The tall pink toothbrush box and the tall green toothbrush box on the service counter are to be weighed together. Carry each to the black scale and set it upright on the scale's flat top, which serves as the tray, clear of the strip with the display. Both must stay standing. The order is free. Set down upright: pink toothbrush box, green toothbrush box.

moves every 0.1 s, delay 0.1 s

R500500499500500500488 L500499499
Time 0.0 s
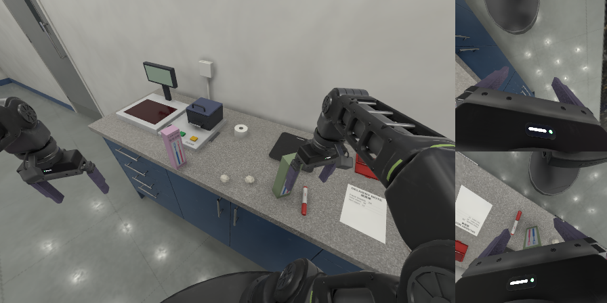C544 R559615332500600500403500474110e545539249 L392615322500600500403500474110e421541243

R500498502502500501500
R501496507504500501500
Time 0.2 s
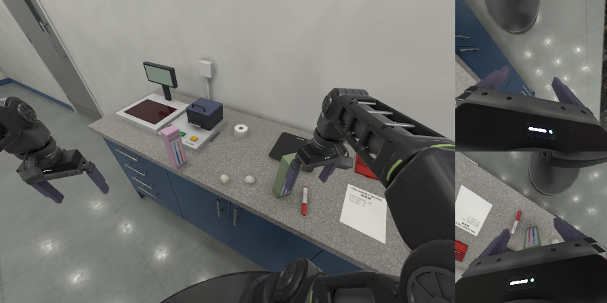C544 R559615332500600500403500474110e545539249 L392614322500600500403500474110e421541243

R501495511508499502500
R500494515512499504500
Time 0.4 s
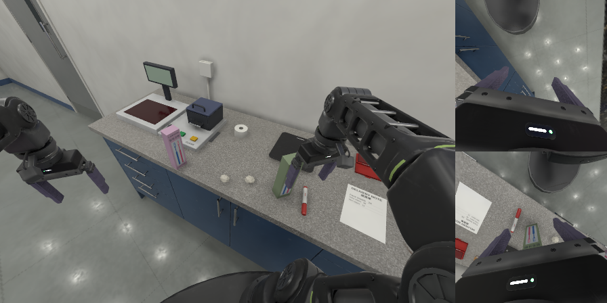C544 R559614335499600504404500474103e546539249 L392614322500600500403500474110e422541243

R500494515515499504500
R499494515516498504500
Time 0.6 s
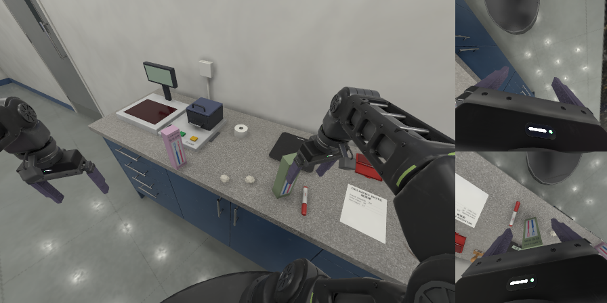C544 R559612338496599514404500473098e545540247 L392614322500600500403500474110e422541243

R499493515516498505500
R500492515516499505500
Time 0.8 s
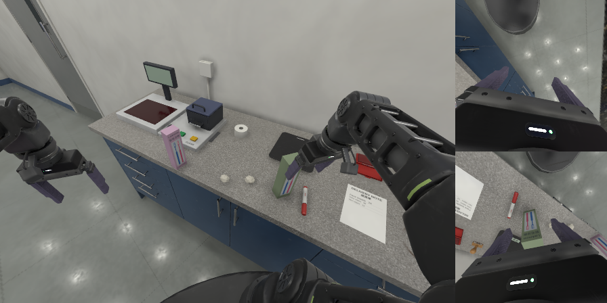C544 R559611342492596526404500471098e545541243 L392614322500600500403500474110e422541243

R500493514514499504500
R500494513511499503500
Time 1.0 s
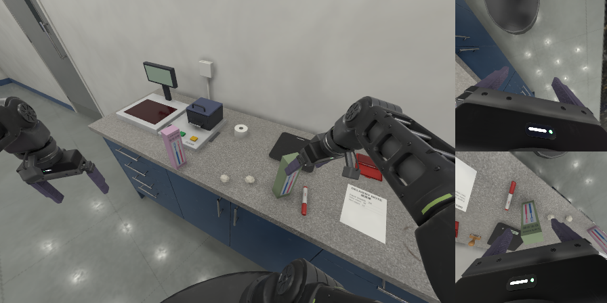C544 R559610345488592537404500471098e545542239 L392614322500600500403500474110e422541243

R500495511508499503500
R501495509506500502500
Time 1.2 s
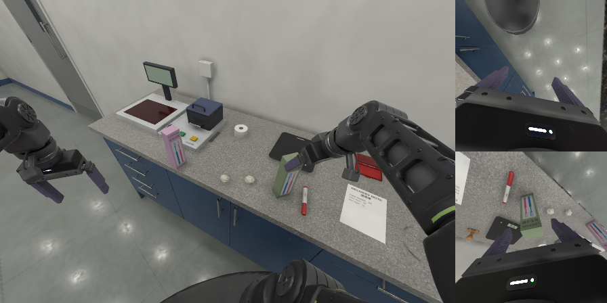C544 R559608348486589543405500470098e546542237 L392614322500600500403500474110e422541243

R500497505504500501500
hold
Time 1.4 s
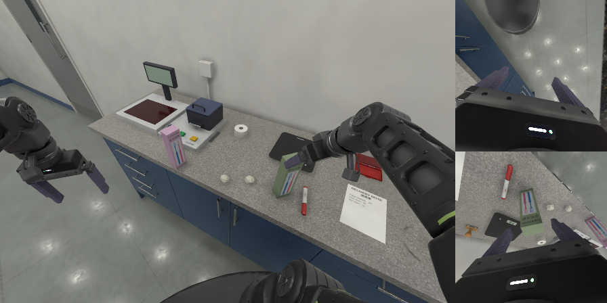C544 R559608350485587547405500470098e546543237 L392614322500600500403500474110e421541243

hold
hold
hold
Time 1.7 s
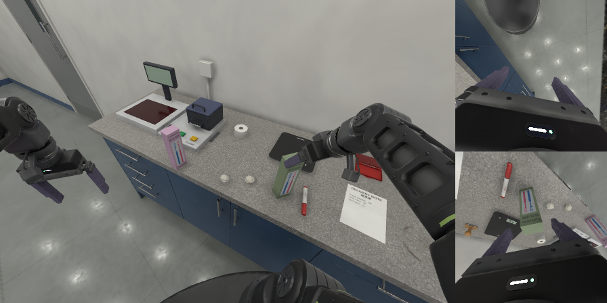C544 R559607350485587548405500470098e547543236 L392614322500600500403500474110e422541243

hold
R501499499
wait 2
R500501500
R499508503
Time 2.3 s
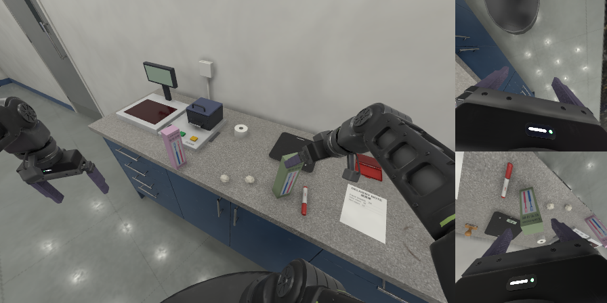C544 R559607350485587548405500469098e547543236 L392614322500600500403500474110e422541243

R497516508
R496525514
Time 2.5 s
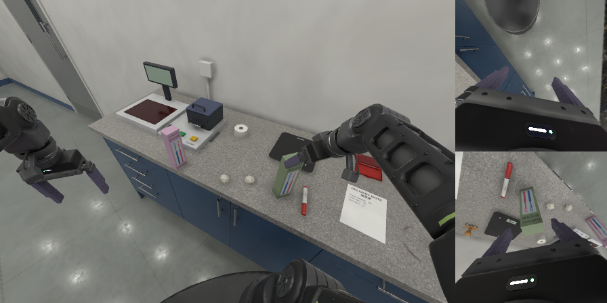C544 R559609351485587547405500469098e547543237 L392614322500600500403500474110e422541243

R495532518
R495531517e507495522
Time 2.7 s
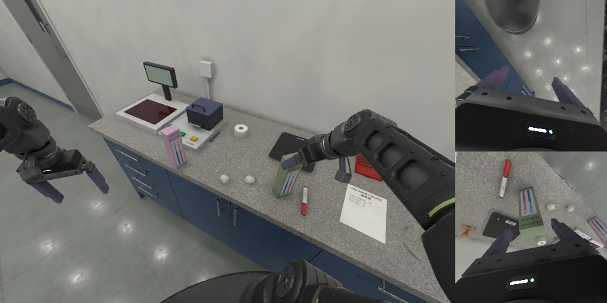C544 R558614354485587547405500469098e549542240 L392614322500600500403500474110e422542243

R496526514
R497519509
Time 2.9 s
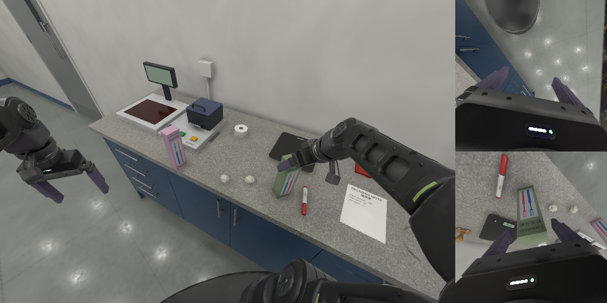C544 R556622358485587547405500469098e551540245 L392614322500600500403500474110e421541243

R498512506
R499506503
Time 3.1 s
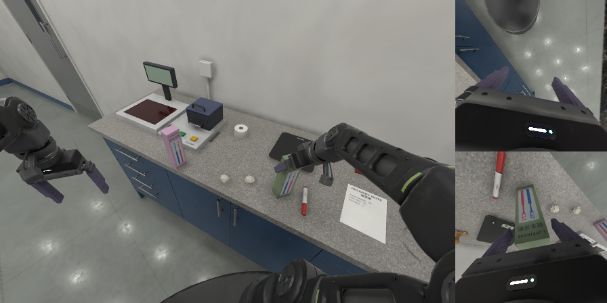C544 R556626360485587547405500469098e552540249 L392614322500600500403500474110e421542243

hold
hold
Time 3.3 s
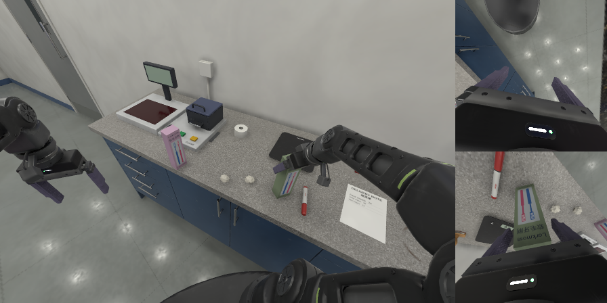C544 R555628361485587547405500469098e553540250 L392614322500600500403500474110e421541243

R500499499501500500461
hold
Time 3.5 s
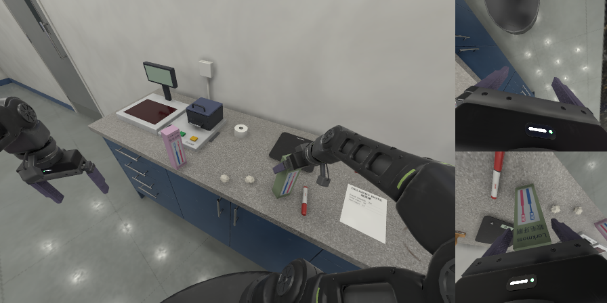C544 R555628361485587547405500469098e553540250 L392614322500600500403500474110e421541243

hold
hold
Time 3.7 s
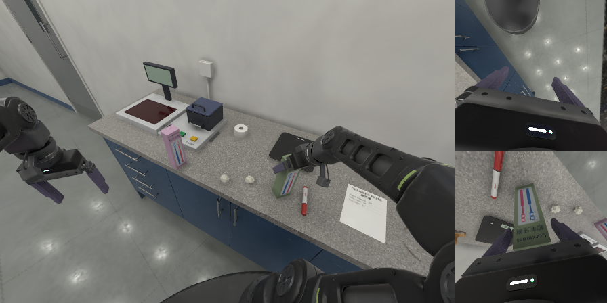C544 R555628361485586548405500469093e553540250 L392614322500600500403500474110e422541243

hold
hold
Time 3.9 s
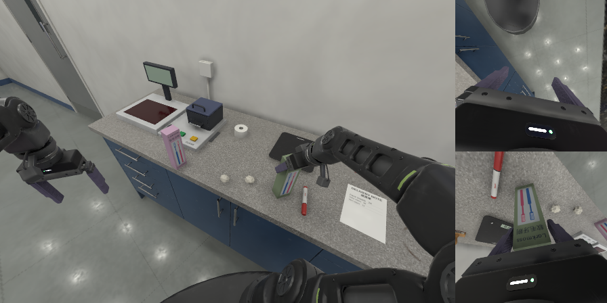C544 R555628361485586548405500469075e553540250 L392614322500600500403500474110e422541243

hold
hold
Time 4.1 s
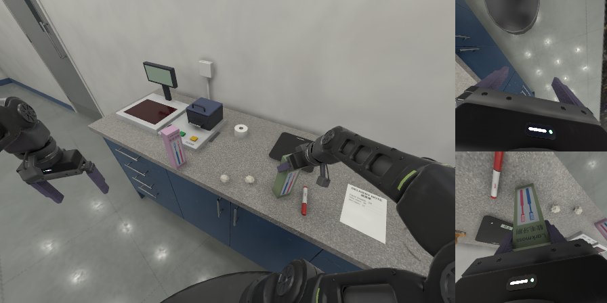C544 R555628361485586548405500469062e553540250 L392614322500600500403500474110e422541243

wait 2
R501490500
R503480503500501501500
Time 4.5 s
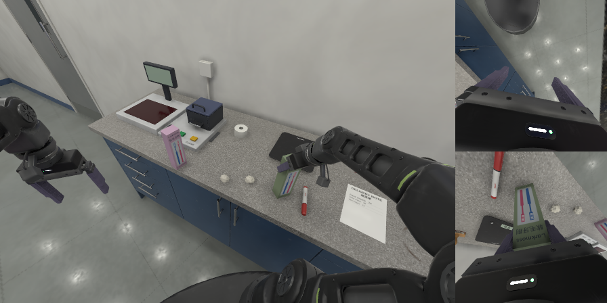C544 R555628361485586548405500469061e553540250 L392614322500600500403500474110e422541243

R508471510500505501500
R515467518500510500500
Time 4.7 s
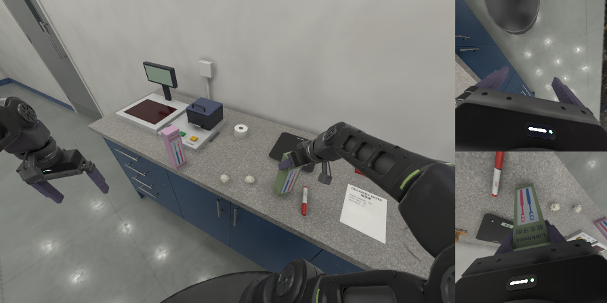C544 R556624362485586548405500470061e552540249 L392614322500600500403500474110e421541243

R522472528500513500500
R528481536500515500500
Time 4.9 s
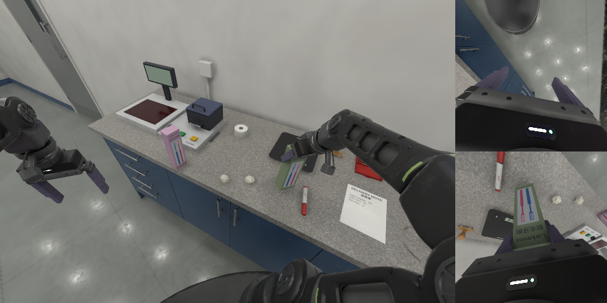C544 R559617366488586549403500477061e552540251 L392614322500600500403500474110e421541243

R531491540500515500500
R531496541500515500500
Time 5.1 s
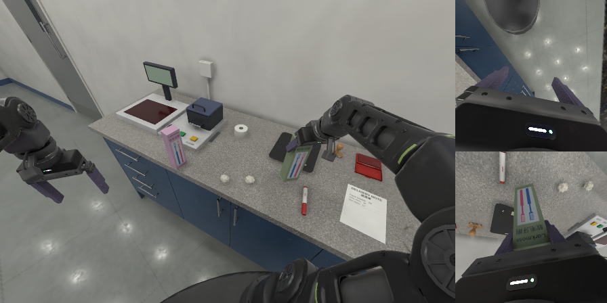C544 R565612373493587549401499488061e554539258 L392614322500600500403500474110e422542243

R531498540501515500500
R531499540501516499500
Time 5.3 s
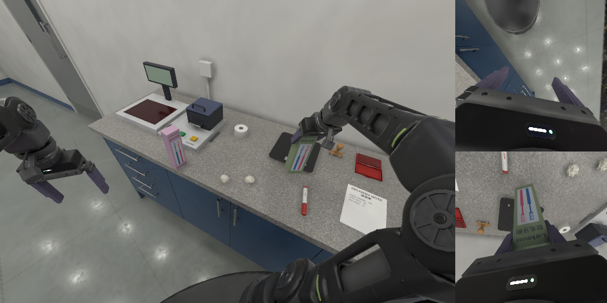C544 R572612383499587549400499499061e558540267 L392614322500600500403500474110e421541243

R531499540501516499500
R531499540501515500500
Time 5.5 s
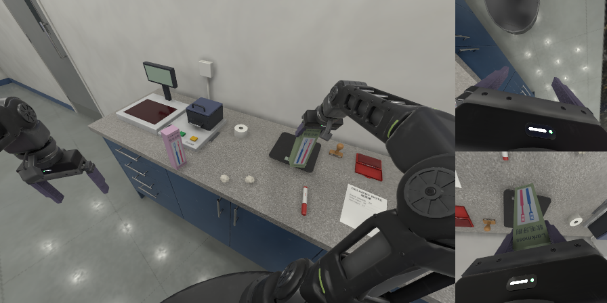C544 R578612391505587549401500511061e564542275 L392614322500600500403500474110e421542243

R530500540501515500500
R530501540501515499500
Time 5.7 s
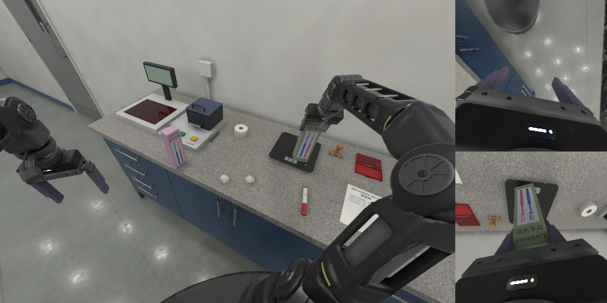C544 R585612400511587548403499523061e570547284 L392614322500600500403500474110e421542243

R529503539501515499500
R528506537501514500500
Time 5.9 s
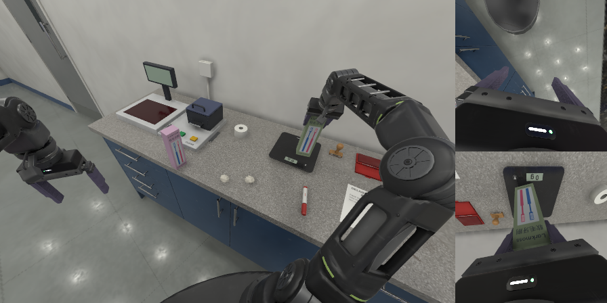C544 R592612409516587546406500534061e574553293 L392614322500600500403500474110e421541243

R523508532501511499500
R518508526501508499500
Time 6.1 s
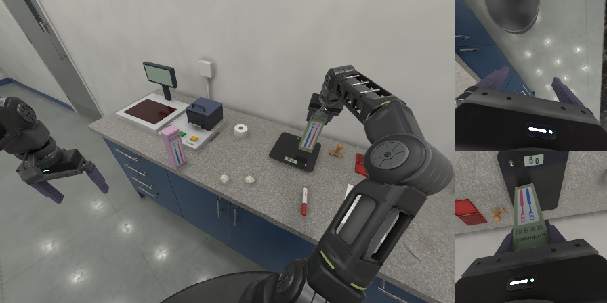C544 R599614418521587544410499544061e576560303 L392614322500600500403500474110e421542242

R512506518501504499500 L500500498
R508504511
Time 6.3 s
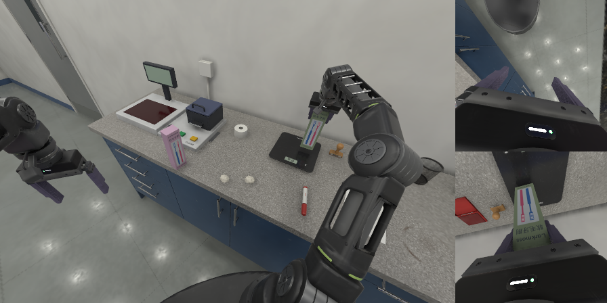C544 R603616424524587543413500550061e575566311 L392614322500600500403500474110e421542242

R504501505
hold
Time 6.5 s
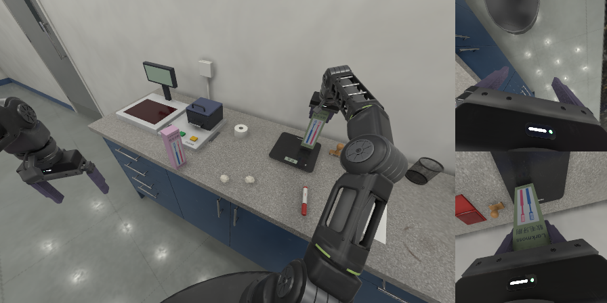C544 R605617426525587543414500551061e575569314 L392615322500600500403500474110e421542242

hold
hold
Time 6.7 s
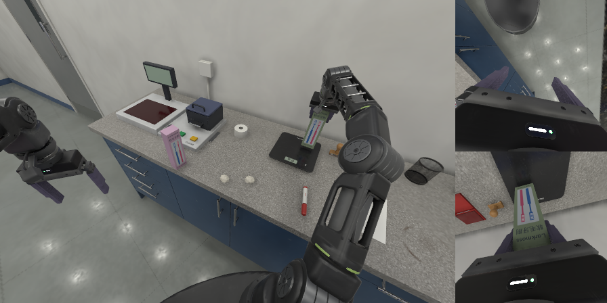C544 R605617427525587543414500551061e575570315 L392615322500600500403500474110e421542242

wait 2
R499498498
hold
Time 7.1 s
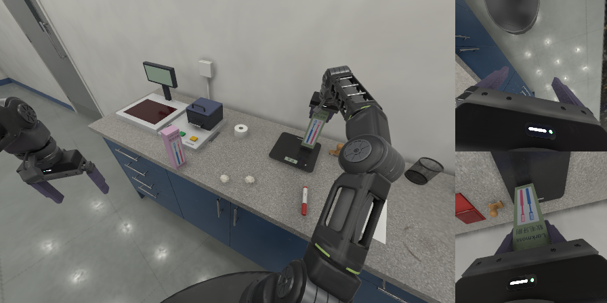C544 R605617427525587543414500551061e575570315 L392615322500600500403500474110e421542242

hold
R499498499
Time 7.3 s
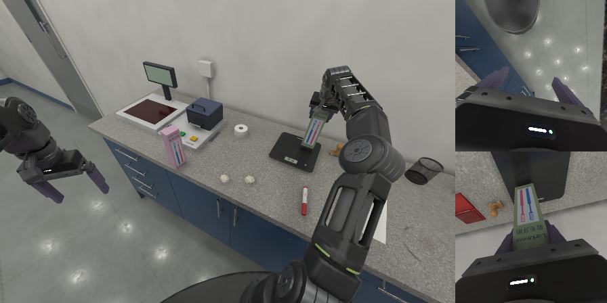C544 R605617427525587543414500551061e575569315 L392615322500600500403500474110e421542242

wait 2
R501504500
R501509501500501500500
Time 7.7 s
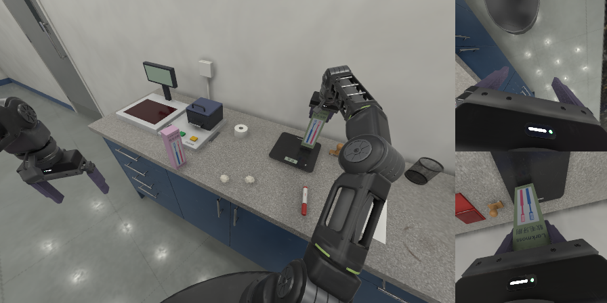C544 R605617427525587543414500551061e575570315 L392615322500600500403500474110e421542242

R501511502
R500509502
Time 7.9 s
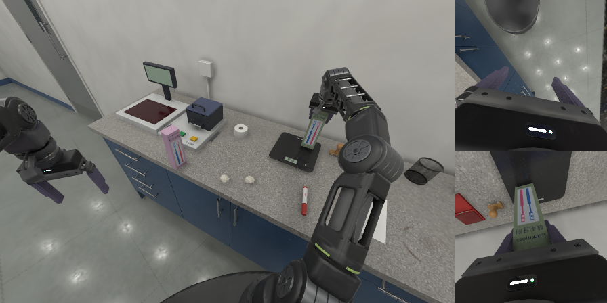C544 R606619428525587543414500551061e575570315 L392615322500600500403500474110e421542242

R501507500501500500500
R501505500e505503499
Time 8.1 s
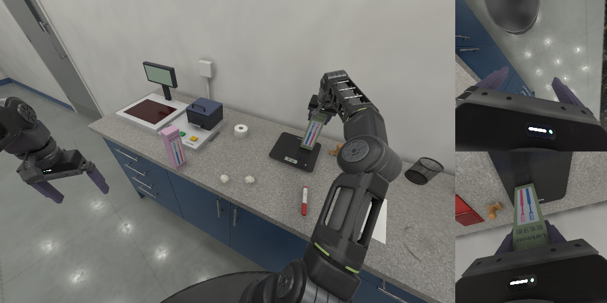C544 R606622428526587543414500551061e575571316 L392615322500600500403500474110e421542242

hold
hold
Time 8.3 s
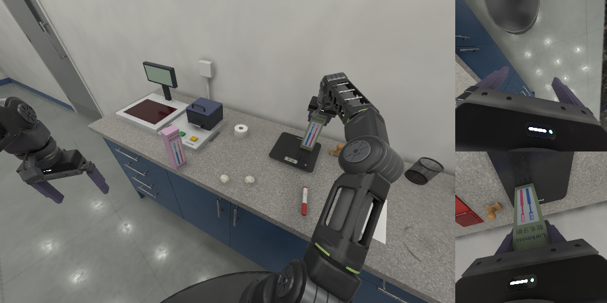C544 R606623429526586544414500551061e576571315 L392615322500600500403500474110e421542242

hold
R500500498500500500524
